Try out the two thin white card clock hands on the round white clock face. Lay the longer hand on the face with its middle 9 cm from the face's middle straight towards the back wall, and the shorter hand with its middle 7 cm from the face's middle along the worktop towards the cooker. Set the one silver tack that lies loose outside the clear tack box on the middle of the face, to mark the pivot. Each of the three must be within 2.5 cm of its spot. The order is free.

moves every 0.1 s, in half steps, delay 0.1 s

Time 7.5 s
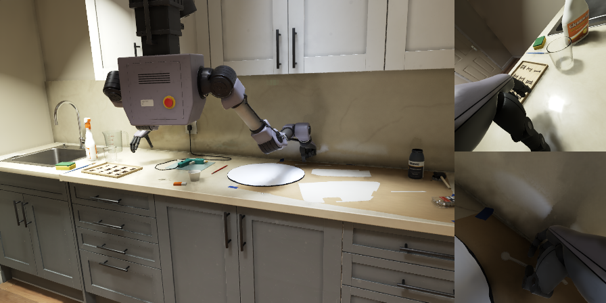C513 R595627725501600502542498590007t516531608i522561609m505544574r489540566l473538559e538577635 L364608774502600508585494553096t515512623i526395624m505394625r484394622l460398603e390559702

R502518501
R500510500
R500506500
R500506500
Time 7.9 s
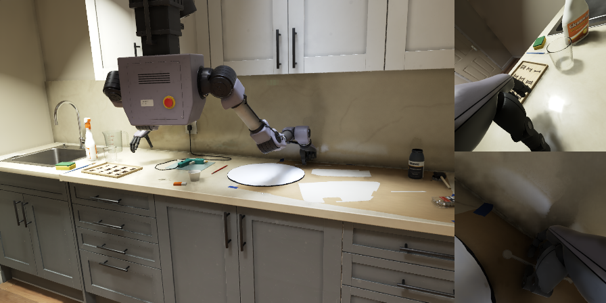C513 R595631725501600502544498590007t516531608i522562610m505544574r489540566l473538559e537577636 L364608774502600508585494553096t515512623i526395624m505394625r484394622l460398603e390559702

R500508500
R500506500
R500506500
R501508498
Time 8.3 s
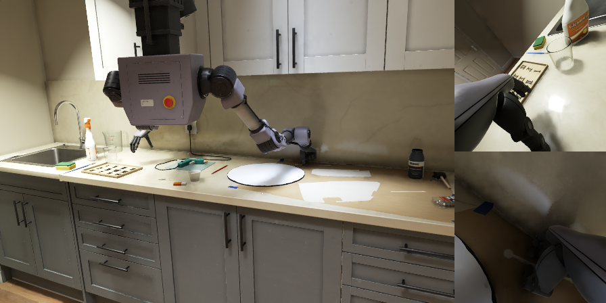C513 R595632725501600502544498590006t516531608i522562610m505544574r489540566l473538559e537577637 L364608774502600508585494553096t515512623i526395624m505394625r484394622l460398603e390559702

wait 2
R499506497t499500502i500501501
Ri500502501
Rt499499502
hold
Rt499500501i500499500
Rt500504500i500495500
hold
Ri500495500
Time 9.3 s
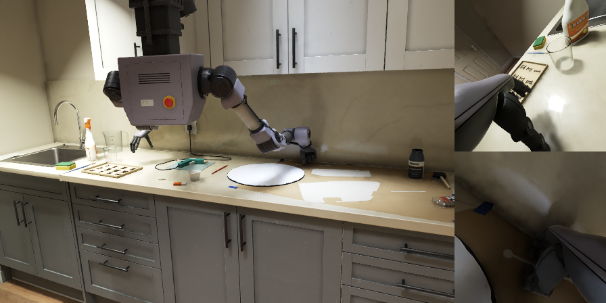C513 R595632725501600502544498590005t516532608i522560609m505544574r489540566l473538559e537577637 L364608774502600508585494553096t515512623i526395624m505394625r484394622l460398603e390559702

Rt500502501i500496501
Rt500502501i500496501
Rt500502501i500496501
Rt500503500i500495500
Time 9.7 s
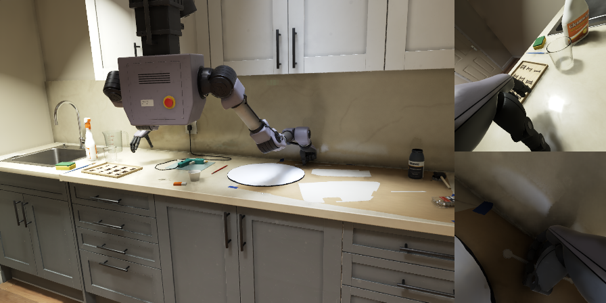C513 R595632725501600502544498590000t516535608i522555609m505544574r489540566l473538559e537577637 L364608774502600508585494553096t515512623i526395624m505394625r484394622l460398603e390559702

Rt500503500
Rt500501500i500498499
Rt501504498i500496497m500500498r500500498l500500498
Rt501507496i500493495m500500497r500500497
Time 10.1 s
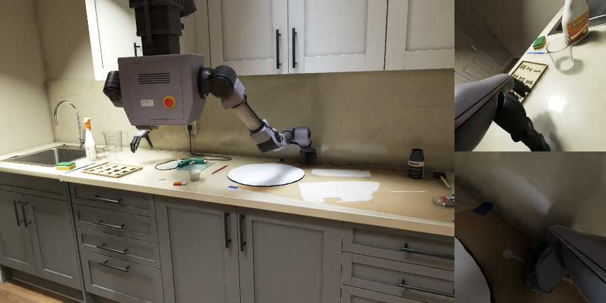C513 R595632725501600502544498590000t516536608i521552610m505544574r489540566l473538559e537577637 L364608774502600508585494553096t515512623i526395624m505394625r484394622l460398603e390559702

Rm500500497r500500497l500500497
Rt501508497m500500497r500500497
Rm500500497r500500497l500500498
Rm500500497r500500497l500500498
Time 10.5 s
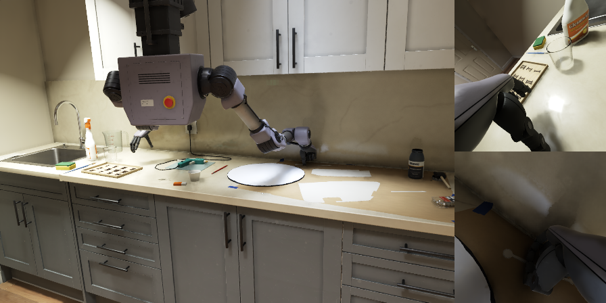C513 R595632725501600502544498590000t516537608i521552609m505544570r489540562l473538556e537577637 L364608774502600508585494553096t515512623i526395624m505394625r484394622l460398603e390559702

hold
Rt501507497m500500497r500501497l500501498
R499506497m500500497l500501498
R499504497t501506497i500493496m500500497r500501498l500501498
R499502497m500500497r500501498l500501498
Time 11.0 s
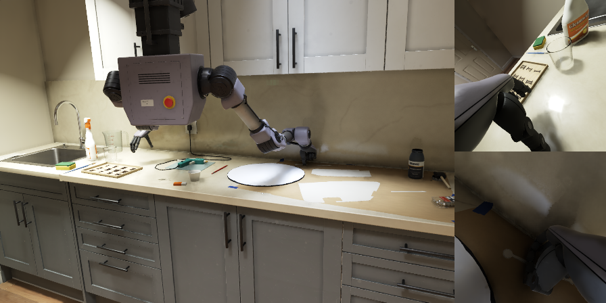C513 R595632725501600502544498590000t516537608i521552609m505544566r488541558l473538553e537577637 L364608774502600508585494553096t515512623i526395624m505394625r484394622l460398603e390559702

R499498497t501506498i500494497m500501498
R499496497r500501499l500501499
R500492500m500501499r500501499l500501499
R500486500
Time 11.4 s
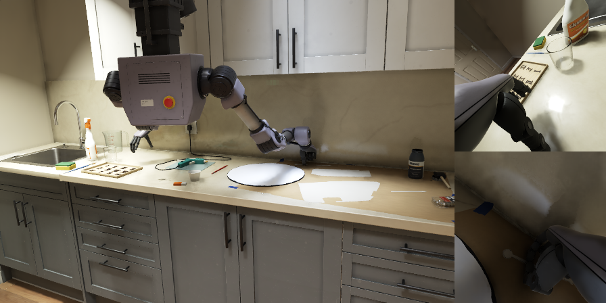C513 R595631725501600502544498590000t516537608i521552610m505544563r488542556l472539551e537577637 L364608774502600508585494553096t515512623i526395624m505394625r484394622l460398603e390559702

R498480499
R492476498503500499500
R487474496503500497500t501505497
R475468492509498492500
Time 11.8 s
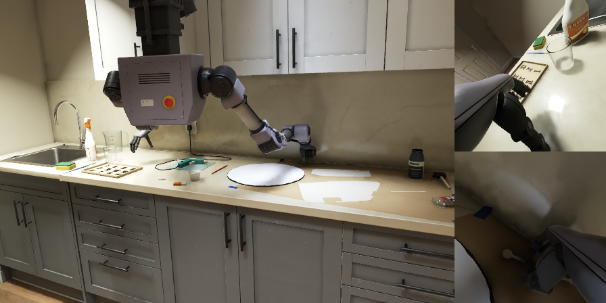C513 R595627725502600502544497590000t516537608i521552610m505545562r488543555l472540551e538578635 L364608774502600508585494553096t515512623i526395624m505394625r484394622l460398603e390559702

R464462489517496486500
R447462482527492479500
R434464477535490473500
R424470474540488471500
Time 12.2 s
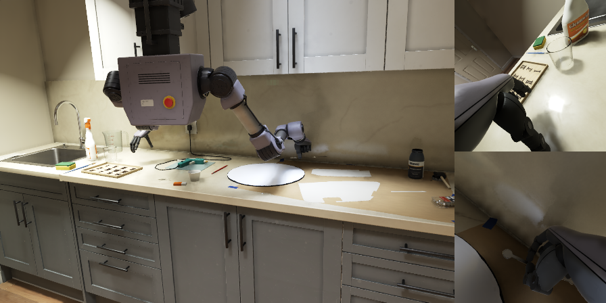C513 R588620723512598514540482590000t516536608i521552610m505545562r488543555l472540551e535584622 L364608774502600508585494553096t515512623i526395624m505394625r484394622l460398603e390559702

R416480474541488469500
R410490472535486473500
R408496473526484483500
R413502477502484501500
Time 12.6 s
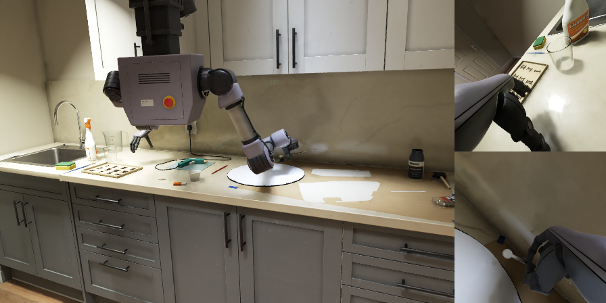C513 R574614719528588538528454584000t516536608i521552610m505545562r488543555l472540551e524591602 L364608774502600508585494553096t515512623i526395624m505394625r484394622l460398603e390559702

R422506482476486516500
R428512488464486522500
R428522488456486526500
R436532491457488524500
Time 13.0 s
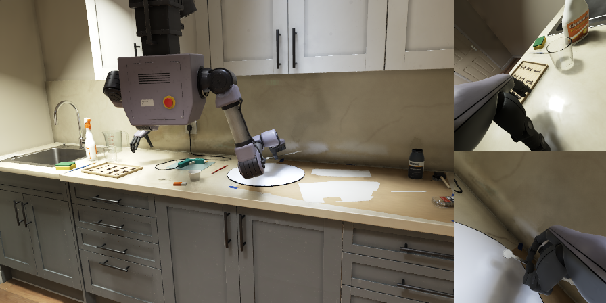C513 R556615714522590538520458588000t516536608i521552610m505545562r488543555l472540551e515594599 L364608774502600508585494553096t515512623i526395624m505394625r484394622l460398603e390559702

R442538492459490523500
R454544492466492517500
R464542493475494513500
R476534497485496508500
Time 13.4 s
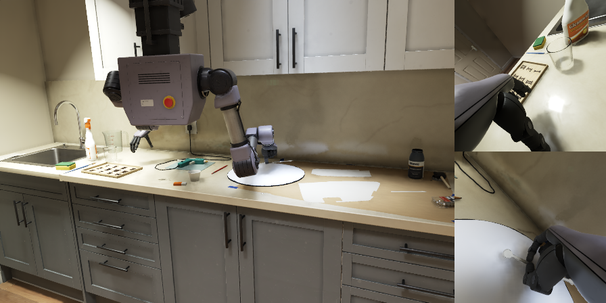C513 R542623711505599511518488598000t516536608i521552610m505545562r488543555l472540551e510595609 L364608774502600508585494553096t515512623i526395624m505394625r484394622l460398603e390559702

R486522498
R494512498
hold
R500500500
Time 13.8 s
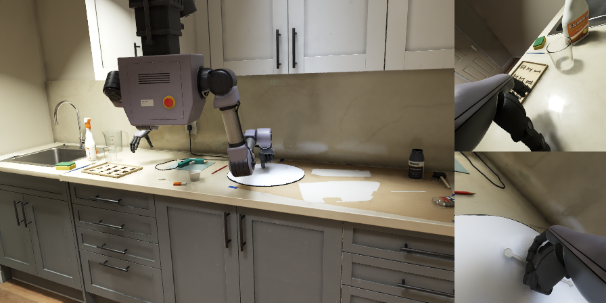C513 R537629710500600502516498599000t516536608i521552610m505545562r488543555l472540551e507596611 L364608774502600508585494553096t515512623i526395624m505394625r484394622l460398603e390559702

hold
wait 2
R501504503
R501506503t501504498i500496497
R501504503t500501499i500499499
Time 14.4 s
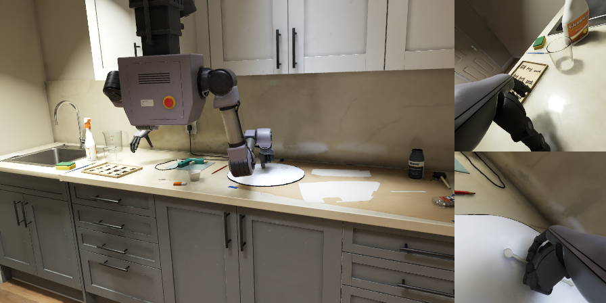C513 R537630710500600502516498599000t516536608i521552610m505545562r488543555l472540551e507596611 L364608774502600508585494553096t515512623i526395624m505394625r484394622l460398603e390559702

Rt500499500i500501500
R500502500m500500501r500500501
Rt500495501i501507501m500499505r500498505l500499504
Rt500492500i501510500m500498507r500497506l501497505
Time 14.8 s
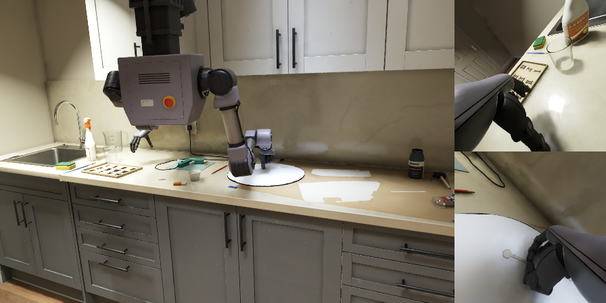C513 R538630710500600502516498599000t516536608i521552609m505545563r488543556l472540551e507596611 L364608774502600508585494553096t515512623i526395624m505394625r484394622l460398603e390559702

Rt500494500m500498508r500498507l501498506
Rt500498500m500500506r500499505l500499505
Rt500501500m500501504r500500504
Rl500500502
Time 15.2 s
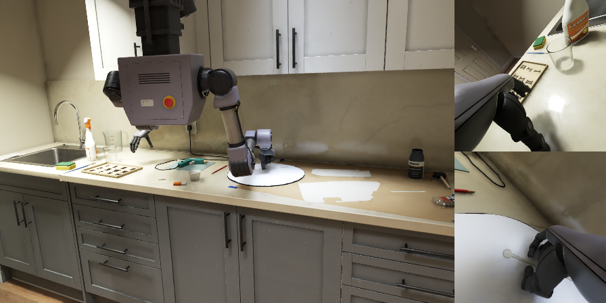C513 R538630710500600502516498599008t516529608i522562609m505543572r489540564l473538557e507596611 L364608774502600508585494553096t515512623i526395624m505394625r484394622l460398603e390559702

Rm500500501
Rm500500501
hold
R500498500
hold
R502494501
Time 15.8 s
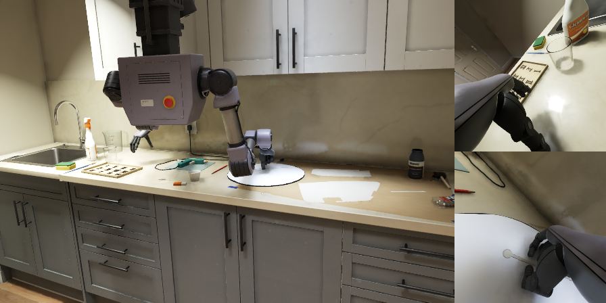C513 R537630710500600502516498599007t516531608i522562609m505544574r489540566l473538559e507596611 L364608774502600508585494553096t515512623i526395624m505394625r484394622l460398603e390559702

R500490500
R499482497503500499500
R497472495503498497500
R497464489509492492500
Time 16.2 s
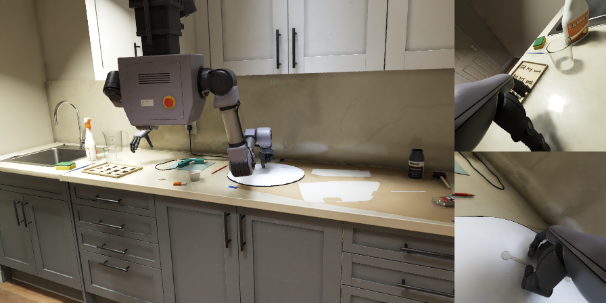C513 R537627710501600503515497599007t516531608i522562609m505544574r489540566l473538559e507596611 L364608774502600508585494553096t515512623i526395624m505394625r484394622l460398603e390559702

R496460486514484488500
R494458479519478485500
R491456474524476482500
R491460470527474479500
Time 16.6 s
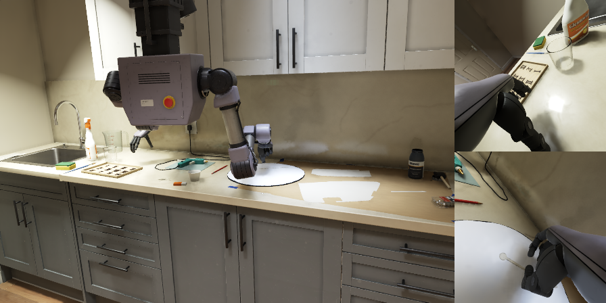C513 R537618707510598515502485599007t516531608i522562609m505544574r489540566l473538559e508596604 L364608774502600508585494553096t515512623i526395624m505394625r484394622l460398603e390559702

R491464470527474479500
R489466467527472479500
R490470465525474480500
R492474466522480484500
